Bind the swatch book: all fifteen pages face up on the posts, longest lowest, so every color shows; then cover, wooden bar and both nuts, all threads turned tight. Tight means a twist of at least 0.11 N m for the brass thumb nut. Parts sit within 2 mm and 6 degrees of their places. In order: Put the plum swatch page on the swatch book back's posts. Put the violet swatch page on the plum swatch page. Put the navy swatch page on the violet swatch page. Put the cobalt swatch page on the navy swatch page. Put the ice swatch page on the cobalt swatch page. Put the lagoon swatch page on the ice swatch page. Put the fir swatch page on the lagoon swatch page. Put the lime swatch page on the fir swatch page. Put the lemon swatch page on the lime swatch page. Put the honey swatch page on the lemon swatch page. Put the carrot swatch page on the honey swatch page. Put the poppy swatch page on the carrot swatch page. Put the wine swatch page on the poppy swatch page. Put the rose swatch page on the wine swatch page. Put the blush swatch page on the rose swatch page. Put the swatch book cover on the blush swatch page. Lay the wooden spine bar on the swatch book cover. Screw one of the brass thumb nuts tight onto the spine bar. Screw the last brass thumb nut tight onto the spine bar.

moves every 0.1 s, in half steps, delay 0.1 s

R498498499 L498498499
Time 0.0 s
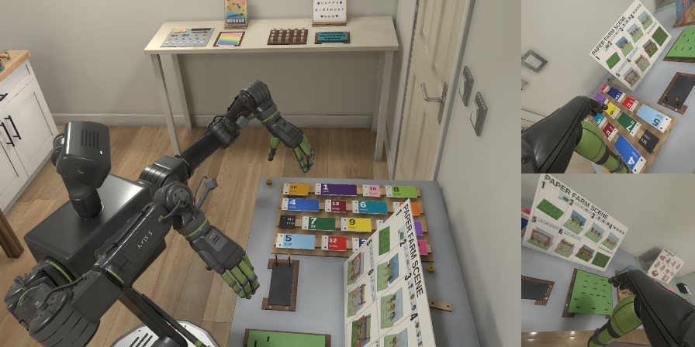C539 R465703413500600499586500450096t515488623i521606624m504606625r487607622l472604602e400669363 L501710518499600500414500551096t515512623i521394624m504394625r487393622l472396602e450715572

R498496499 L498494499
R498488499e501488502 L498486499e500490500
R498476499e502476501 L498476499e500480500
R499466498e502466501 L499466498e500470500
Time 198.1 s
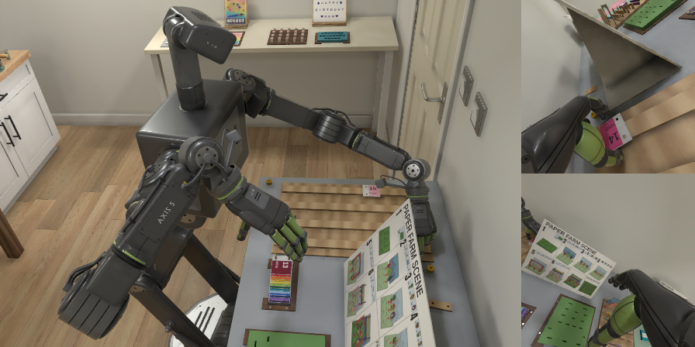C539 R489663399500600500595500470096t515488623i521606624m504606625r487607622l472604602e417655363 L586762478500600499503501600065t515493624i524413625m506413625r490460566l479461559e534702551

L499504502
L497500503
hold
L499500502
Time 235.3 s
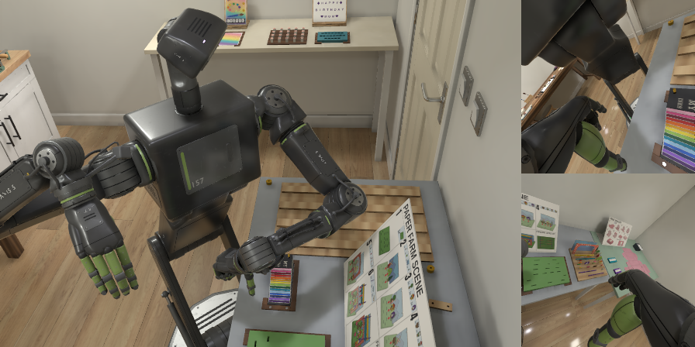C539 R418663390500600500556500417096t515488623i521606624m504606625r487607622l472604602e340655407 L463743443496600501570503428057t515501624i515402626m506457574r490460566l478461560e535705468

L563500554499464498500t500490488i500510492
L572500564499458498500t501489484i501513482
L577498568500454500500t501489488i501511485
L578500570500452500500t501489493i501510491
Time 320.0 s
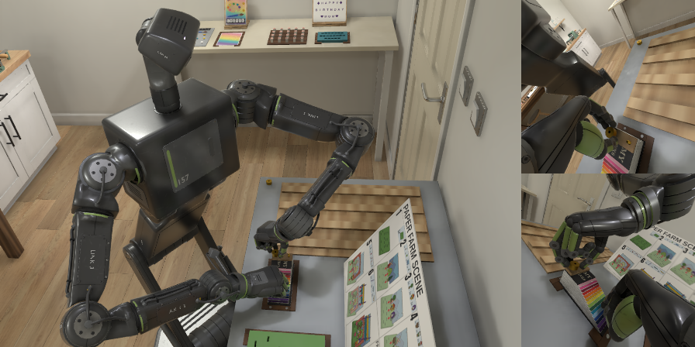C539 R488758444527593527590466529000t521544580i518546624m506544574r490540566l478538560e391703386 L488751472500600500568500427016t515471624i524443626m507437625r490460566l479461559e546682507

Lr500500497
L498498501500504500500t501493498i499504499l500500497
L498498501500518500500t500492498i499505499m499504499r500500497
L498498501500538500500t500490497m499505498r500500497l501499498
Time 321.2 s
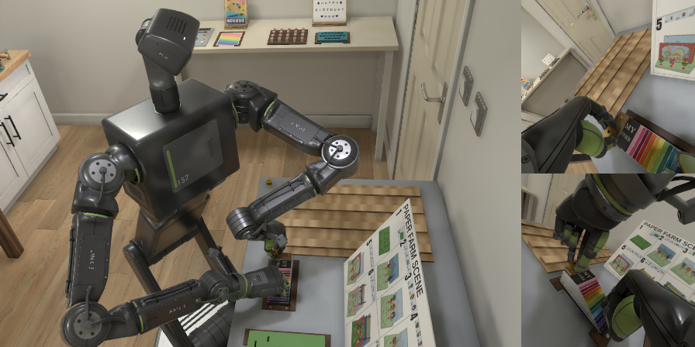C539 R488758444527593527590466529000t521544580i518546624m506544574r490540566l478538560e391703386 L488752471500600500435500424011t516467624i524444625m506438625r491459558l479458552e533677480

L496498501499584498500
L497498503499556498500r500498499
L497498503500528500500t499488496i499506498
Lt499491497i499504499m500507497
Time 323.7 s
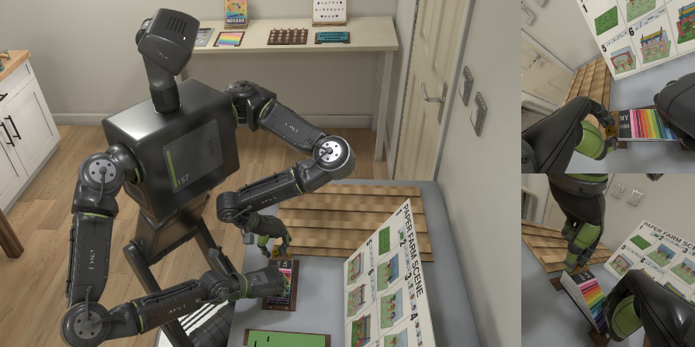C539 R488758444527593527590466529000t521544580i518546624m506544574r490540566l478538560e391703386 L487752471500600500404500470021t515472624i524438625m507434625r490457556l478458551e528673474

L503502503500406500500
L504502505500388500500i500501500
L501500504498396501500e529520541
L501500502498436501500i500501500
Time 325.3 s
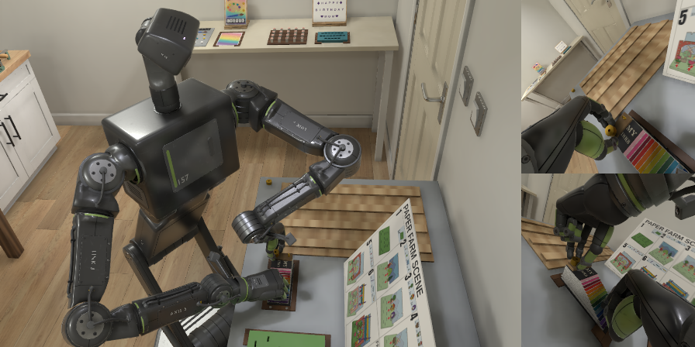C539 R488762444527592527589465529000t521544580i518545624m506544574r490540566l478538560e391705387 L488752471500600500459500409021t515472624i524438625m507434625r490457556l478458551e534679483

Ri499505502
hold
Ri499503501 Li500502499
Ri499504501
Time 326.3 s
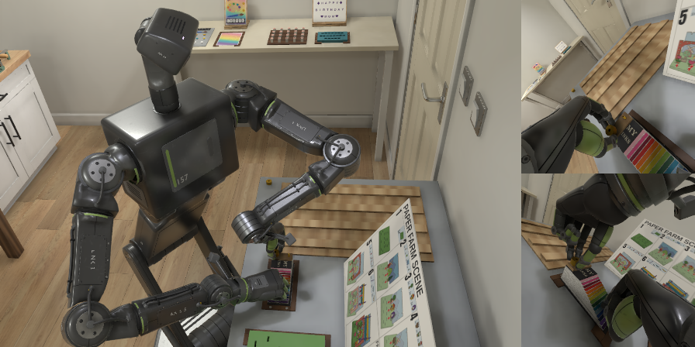C539 R488762444528592528589464529000t521544580i518545624m506544574r490540566l478538560e391704387 L487752471500600501459500409016t515468624i523437625m507437626r490459565l479461559e534679483

Lt502482494i499509498m499510496r500500498l500499498
Ri499506502 Lt503471487i498515495m499517493r500500497l500500497
Ll501500497
R499518502i499507502 L501498502500504500500t502479491i498510496m500512494r500500497l501499497
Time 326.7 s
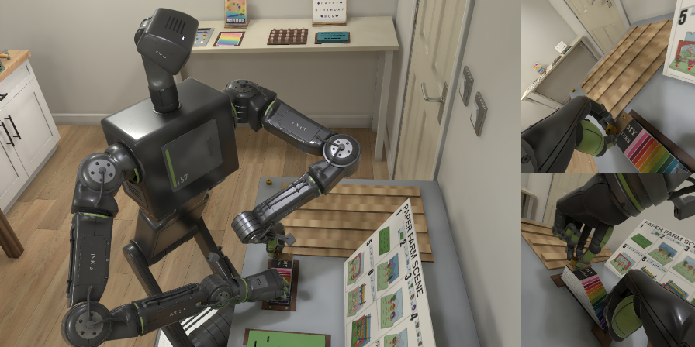C539 R488762444528592528589464529000t521544580i517546624m506544574r490540566l478538560e391704387 L487752471500600500459500409012t516465624i524438625m506438625r490459563l479461557e534679483

L501498502500524500500r500500497l501499497
L501498502500550500500
R499518502i499507502 L499498502500566500500m499512495r500500497l500500498
L499498502498572501500
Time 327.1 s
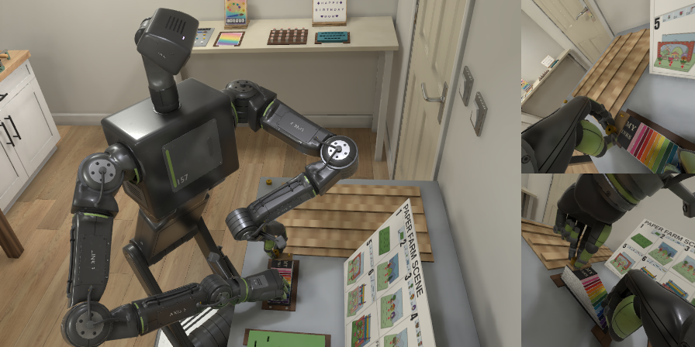C539 R488762444528592528589464529000t521544580i517547624m506544574r490540566l478538560e391704387 L487752471500600501437500422012t516465623i523438625m507438625r490459560l479460554e532678480

Ri499507502 L499498502498558501500t500480492r500499497l500500498
L499498502499534498500t499477490i498513495m500513494l500499498
L500498500499516498500t499474489i498515495m500514494
Ri499506501 Lt499471486i498516494m500515493r499499499
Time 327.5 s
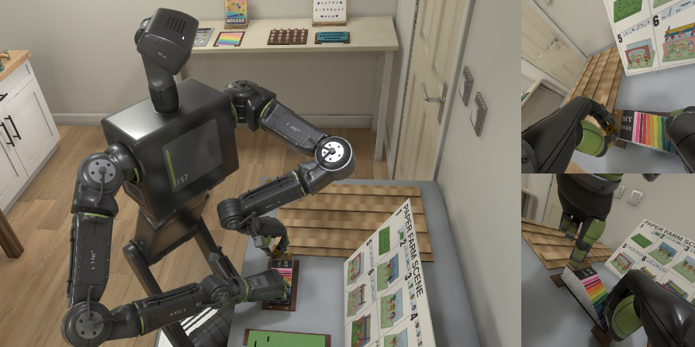C539 R488762444528592527589464529000t521544580i517549625m506544574r490540566l478538560e391704387 L487752472500600500413500450011t518465623i523438625m506439625r490459557l479460552e529675476

Ll500499499
Lt498471486r499499499
Ri499505501 Lr500499499
R497518503
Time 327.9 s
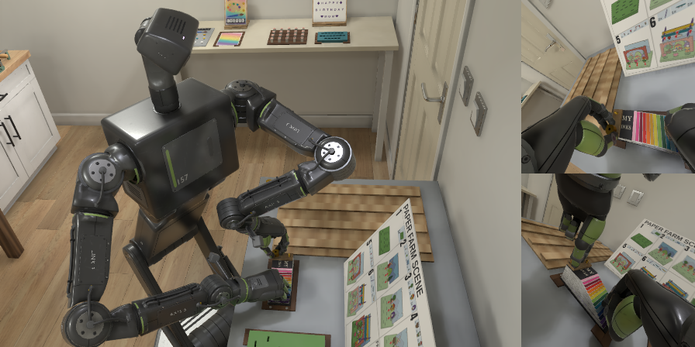C539 R489762444528592527589464529000t521544580i517549625m506544574r490540566l478538560e391705387 L487752472500600500413501451011t518464623i524438625m506439625r490458556l478458551e529675476

hold
hold
L500498500500508500500t497472486
L500498500500524500500
L498498501498524501500
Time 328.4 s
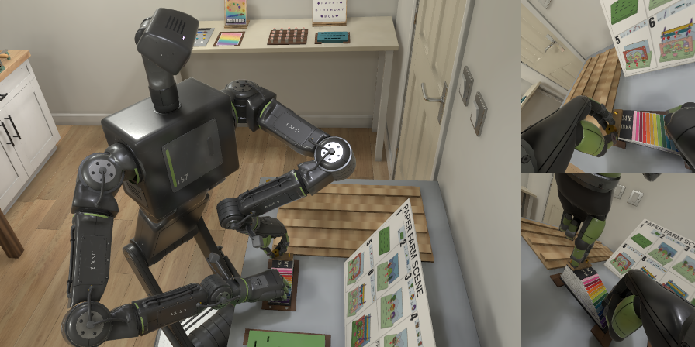C539 R489762444528592527589464529000t521544580i517549625m506544574r490540566l478538560e391705387 L487752472500600501412501453011t518464623i524438625m506439625r490457556l478458551e529675475

Ri499505501 L500498500498512501500
L500498500t496473487
Ri499506501
Ri499506501
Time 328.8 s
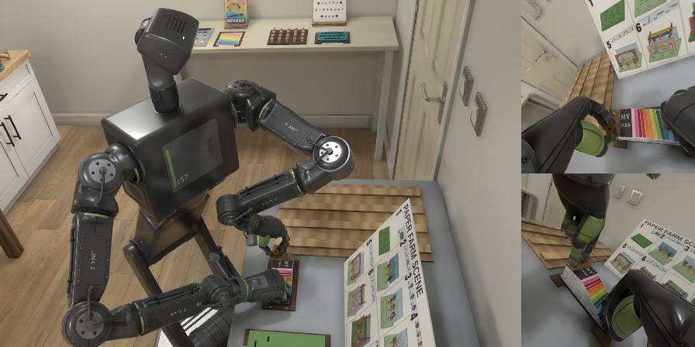C539 R489762444528592527589464529000t521544580i517550625m506544574r490540566l478538560e391705387 L487752472500600500407501463011t518464623i524438625m506439625r490457556l478458551e528674474

hold
hold
Lt495473487
Ri499506501 Lt496479491i498512496m500512495
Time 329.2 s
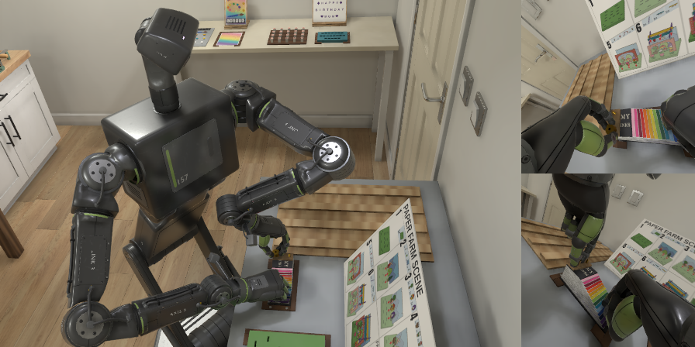C539 R489762444528592527589464529000t521544580i517550625m506544574r490540566l478538560e391705387 L487752472500600500407501463011t518464623i524438625m506438625r490457556l478458551e528674474

Ri499506501 Lt498493498i499504499m500504499
Ri499506501 Lt500501500i500499500m500499500
Ri499506501 Lt500503500i500497500m500497500
Lt500504500i500497500m500497500
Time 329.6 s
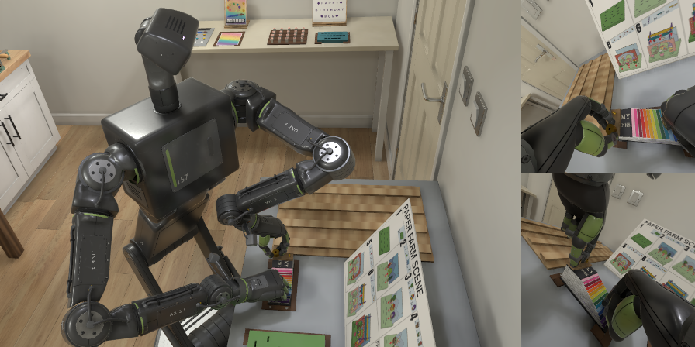C539 R489762444528592527589464529000t521544580i517551625m506544574r490540566l478538560e391705387 L487752472500600500407501464014t519465624i525436625m506437626r490457556l478458551e528674474

L500498500
Lm500499499
Li500502500
hold
Ri499504500
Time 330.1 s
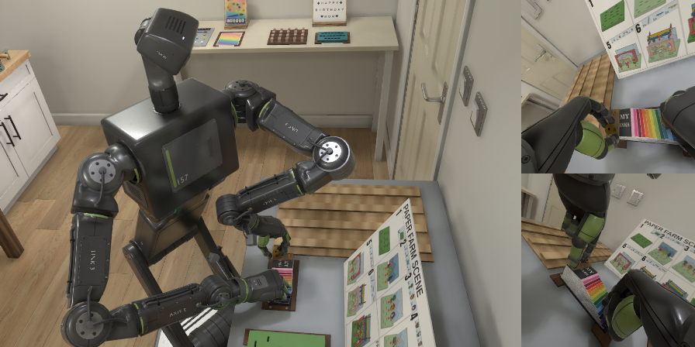C539 R488762444528592527589464529000t521544580i517551625m506544574r490540566l478538560e391705387 L487752471500600500407500463020t518469624i525435625m506433625r490457556l478458551e528674474

hold
Lm500501500
hold
Lm501502500
hold
Ri499503500 Li499501499
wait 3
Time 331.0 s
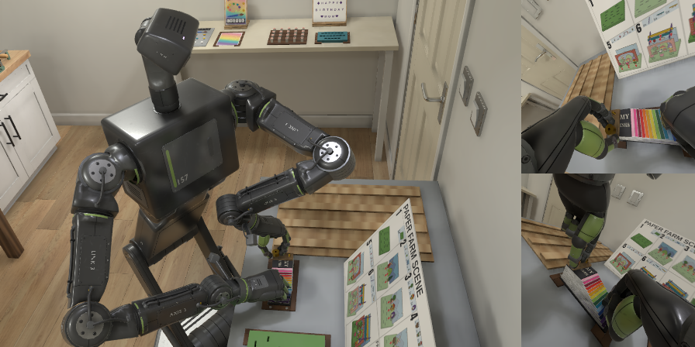C539 R489762444528592527589464529000t521544580i517551625m506544574r490540566l478538560e391705387 L487752471500600500407500463019t518469624i524436625m507434625r490457556l478458551e528674474

Lm499501499
hold
Li500501500
hold
Ri499502500
Lm500502500
Li501501500
hold
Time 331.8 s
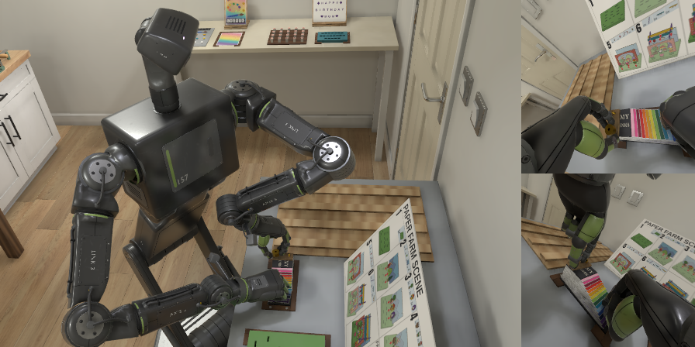C539 R489762444528592527589464529000t521544580i517551625m506544574r490540566l478538560e391705387 L487752471500600500407500463019t518469624i524436625m506434625r490457556l478458551e528674474

hold
hold
Li499500500
hold
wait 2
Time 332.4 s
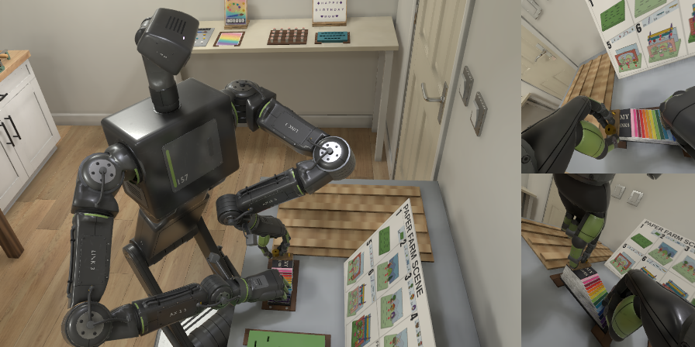C539 R489762444528592527589464529000t521544580i517551625m506544574r490540566l478538560e391705387 L487752471500600500407500463019t518469624i524436625m506434625r490457556l478458551e528674474

R496520501
hold
Lm501501499
hold
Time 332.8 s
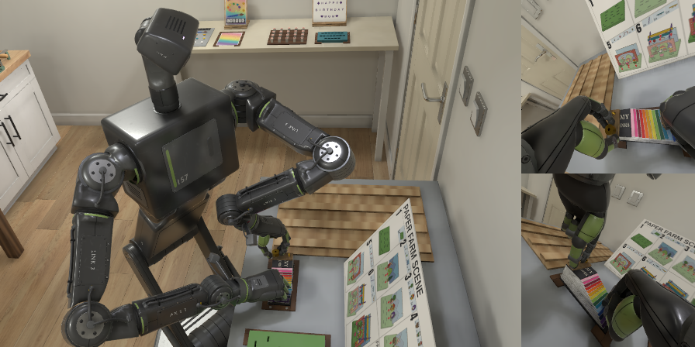C539 R489762444528592528589464529000t521544580i517551625m506544574r490540566l478538560e391705387 L487752471500600500407500463019t518469624i524436625m506434625r490457556l478458551e528674474

hold
Lm500501500
Li500499500
hold
hold
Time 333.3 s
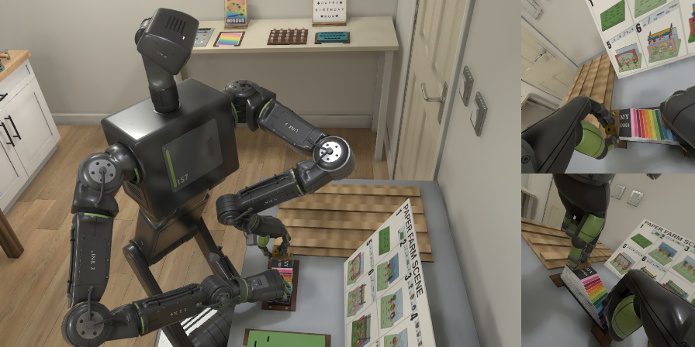C539 R489762444528592528589464529000t521544580i517551625m506544574r490540566l478538560e391705387 L487752471500600500407500463019t518469624i524436625m507434625r490457556l478458551e528674474

Lm499501500
Li500501500
hold
hold
hold
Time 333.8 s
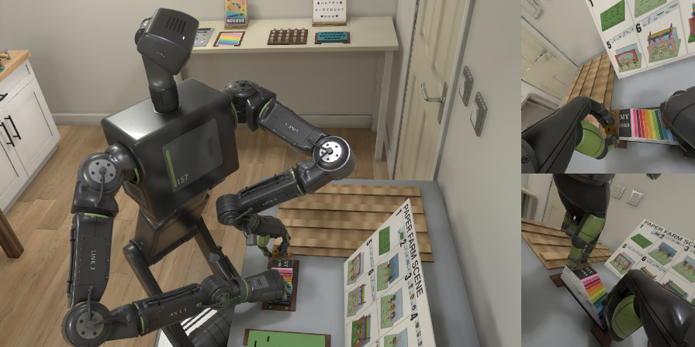C539 R489762444529592528589464529000t521544580i517551625m506544574r490540566l478538560e391705387 L487752471500600500407500463019t518469624i524435625m506434625r490457556l478458551e528674474

Lm500502499
hold
hold
hold
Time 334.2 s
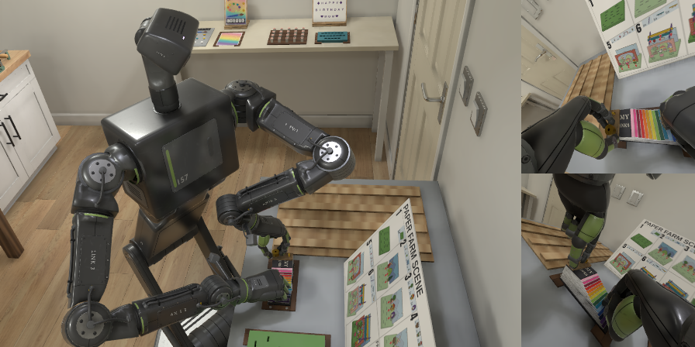C539 R489762444528592528589464529000t521544580i517551625m506544574r490540566l478538560e391705387 L487752471500600500407500463019t518469624i524436625m506434625r490457556l478458551e528674474

Lm501501500
hold
hold
hold
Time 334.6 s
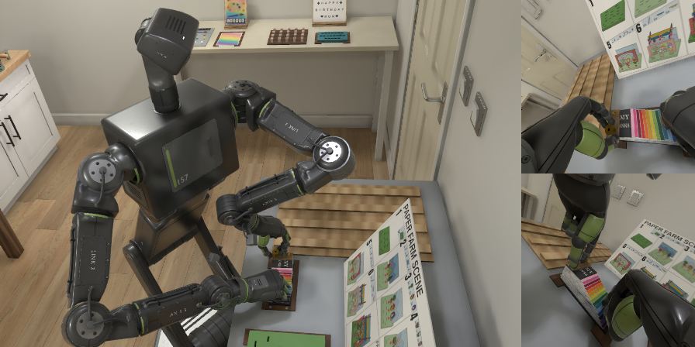C539 R489762444529592528589464529000t521544580i517551625m506544574r490540566l478538560e391705387 L487752471500600500407500463019t518469624i524436625m506434625r490457556l478458551e528674474

hold
hold
hold
hold
hold
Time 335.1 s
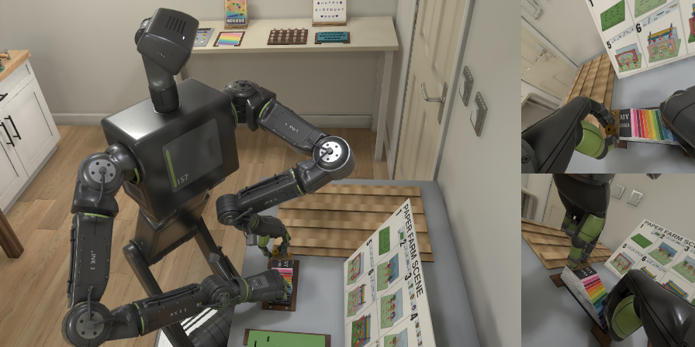C539 R489762444528592528589464529000t521544580i517551625m506544574r490540566l478538560e391705387 L487752471500600500407500463019t518469624i524436625m506434625r490457556l478458551e528674474

hold
Lm499501500
hold
Lm499501499
hold
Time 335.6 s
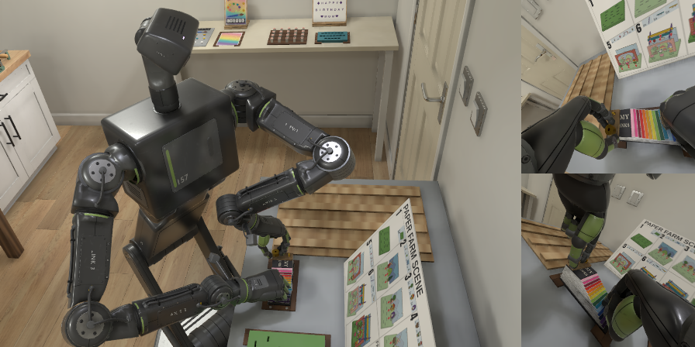C539 R489762444528592528589464529000t521544580i517551625m506544574r490540566l478538560e391705387 L487752471500600500407500463019t518469624i524436625m506434625r490457556l478458551e528674474

hold
hold
hold
Lm501501500
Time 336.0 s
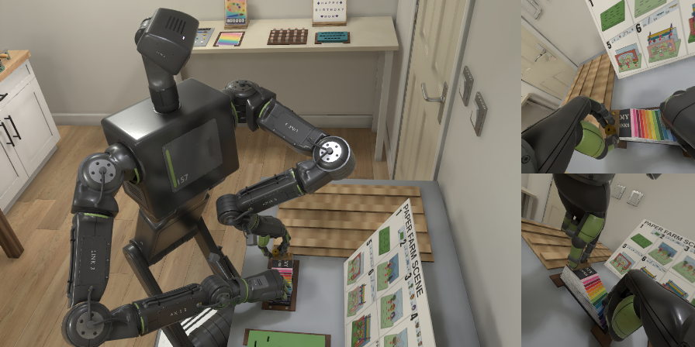C539 R489762444528592528589464529000t521544580i517551625m506544574r490540566l478538560e391705387 L487752471500600500407500463019t518469624i524436625m505434625r490457556l478458551e528674474

hold
hold
hold
hold
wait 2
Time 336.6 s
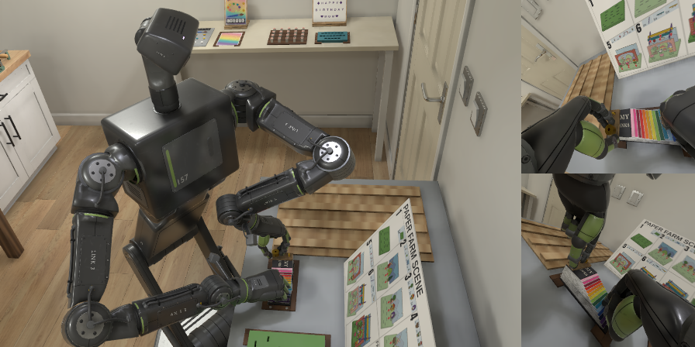C539 R489762444529592528589464529000t521544580i517551625m506544574r490540566l478538560e391705387 L487752471500600500407500463019t518469624i524436625m506434625r490457556l478458551e528674474

hold
hold
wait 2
Ri499503500
Li500499500m499500500
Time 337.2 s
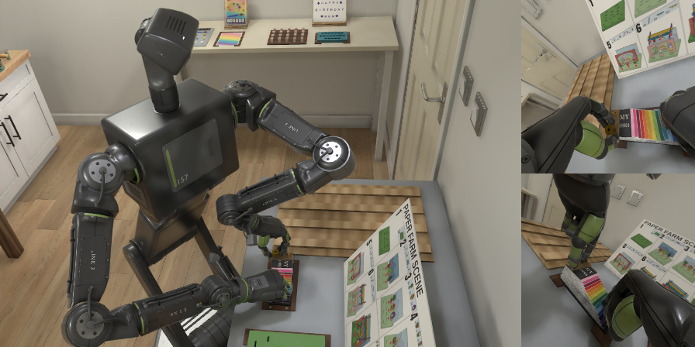C539 R489762444529592528589464529000t521544580i517551625m506544574r490540566l478538560e391705387 L487752471500600500407500463019t518469624i524436625m506434625r490457556l478458551e528674474

R496512501 L501494502t498507500i500494500m500495500r500500503l500501504
R498500501499500502500 L501486502t498508500m500494500r500501504l500501503
R500492500500500500500 L504478505500494500500t497507500i500495500r500502507l501502506
R501484502 L510470512500486500500t498504501r500501504l500500503
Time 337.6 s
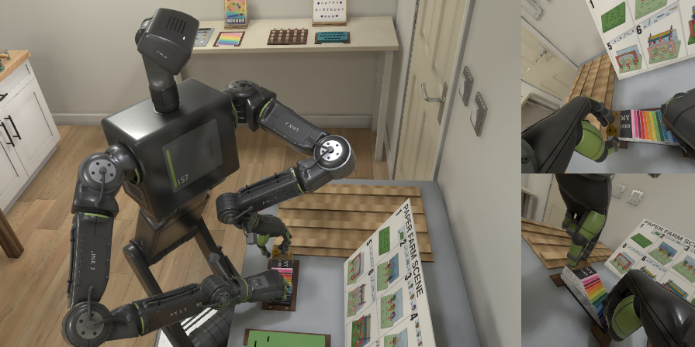C539 R489762444528592527589464529000t521544580i517550625m506544574r490540566l478538560e391704386 L487750471500600500407500463030t517475624i524431625m506429625r490458559l478459554e528673474

R499482502i500501500 L518472518500476500500m500500501r500499503l500500503
R499484502i500499500 L527480525500464500500m500501500r500500502l500500502
R501490502i500501500 L532488530500454500500r500500502e538478541
Ri500501500 L537494533500448500500e533466540
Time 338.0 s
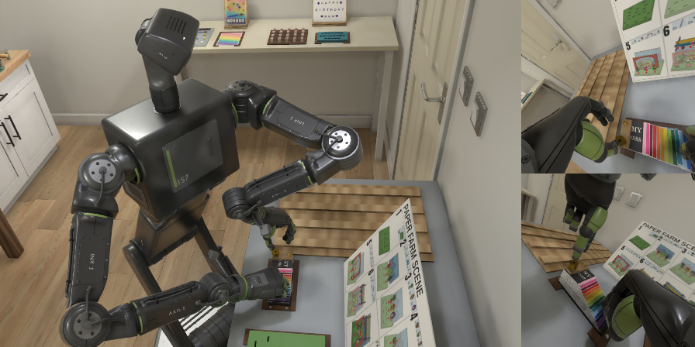C539 R489759443528592528589464529000t521544580i517548625m506544574r490540566l478538560e391703386 L492745475500600500418500443034t515478625i524429625m506429625r490459564l478460558e534670479

L536498535500446500500r500501501l500500501e536478550
Ri500499500 L532500536500446500500r500501501e539490559
R499498502 L528500537500446500500e539500567
L526498538500446500500r500500501e536496569
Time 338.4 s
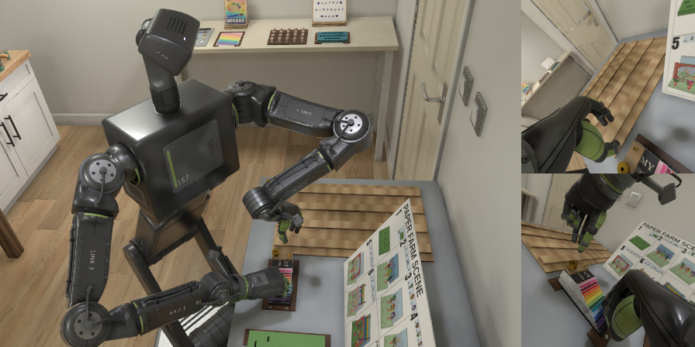C539 R489759443528592528589464529000t521544580i517549625m506544574r490540566l478538560e391703386 L498745482500600500443500418034t515478625i524429625m506429625r490459565l478460559e541666490

L524500539500446500500r500500501l501501501
L522498539500446500500
L519498540498446501500e524510585
L517500541498446501500
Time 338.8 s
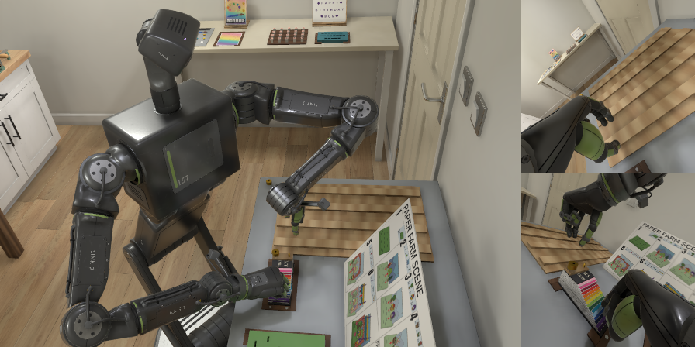C539 R489758444528592528589464529000t521544580i517548625m506544574r490540566l478538560e391703386 L505745491500600500486500401034t515478625i524429625m506429625r490460566l479461560e548665506

L513500544500446500500
L511498543500446500500
L507498544500446500500
L505498544500446500500
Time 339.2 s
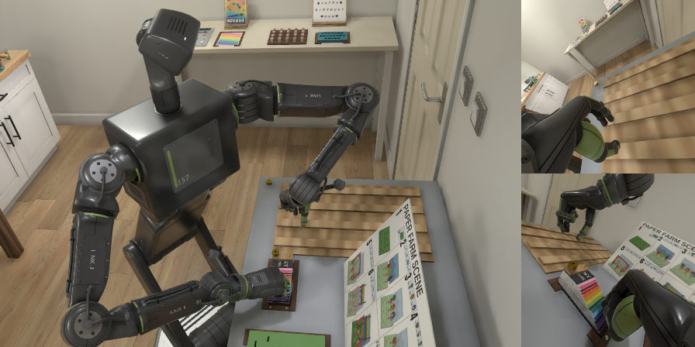C539 R489758444528592528589464529000t521544580i517548625m506544574r490540566l478538560e391703386 L508745500500600500527500404034t515478625i524429625m506429625r490460566l479461560e551667525

L501498546500446500500
L500500546500446500500
L498500547500446500500
L496498547500446500500e472492601
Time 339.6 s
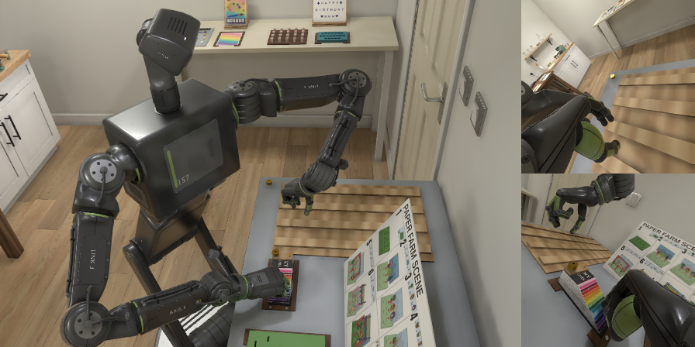C539 R489758444528592528589464529000t521544580i517548625m506544574r490540566l478538560e391703386 L508745508500600500560500420034t515478625i524429625m506429625r490460566l479461560e550667546

L492498549500446500500e463490599
L488498550500446500500
L487498552500446500500
L485500553500446500500
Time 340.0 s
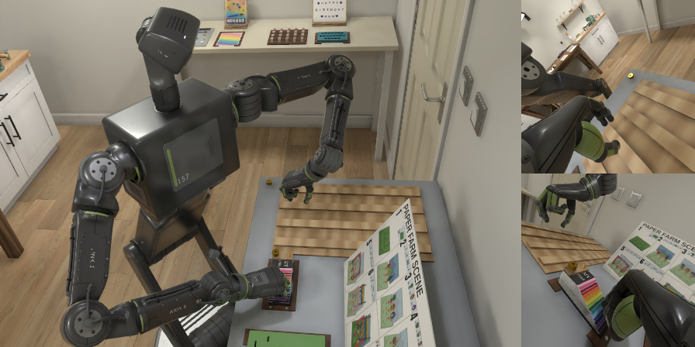C539 R489758444528592528589464529000t521544580i517548625m506544574r490540566l478538560e391703386 L507745520500600500589500455034t515478625i524429625m506429625r490460566l479461560e542665568

L480498552500446500500
L478498553500446500500e404494596
L477498555500446500500
L473498554500446500500
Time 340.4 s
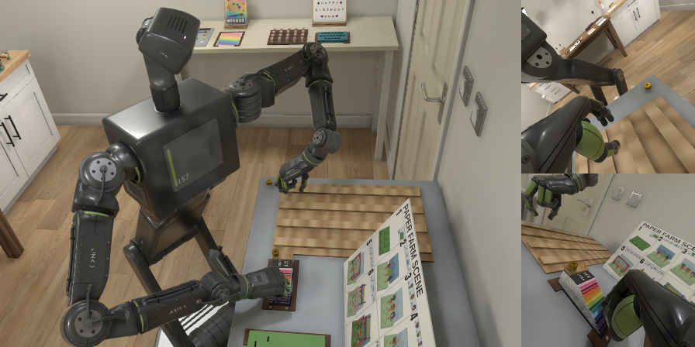C539 R489759444528592528589464529000t521544580i517548625m506544574r490540566l478538560e391703386 L503745532500600500600500495034t515478625i524429625m506429625r490460566l479461560e524664590

L471498555500446500500
L470498557500446500500e366480556
L466500559500446500500e360476543
L463504557500448500500e370466527
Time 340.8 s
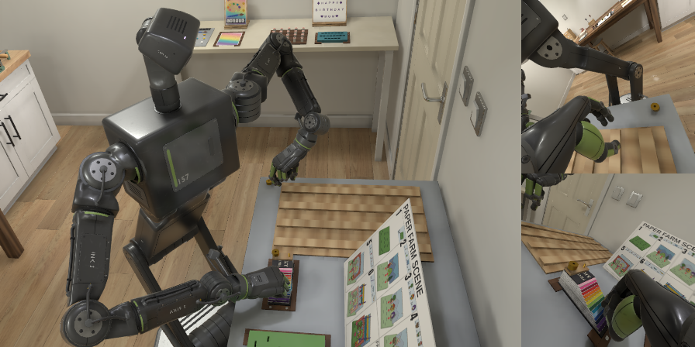C539 R489758444528592528589464529000t521544580i517548625m506544574r490540566l478538560e391703386 L497745544500600500593500536034t515478625i524429625m506429625r490460566l479461560e497660605

L459510558500446500500e388446511
L459516558500446500500e413438497
L461522556500450500500e436446490
L464528553500454500500e455458491
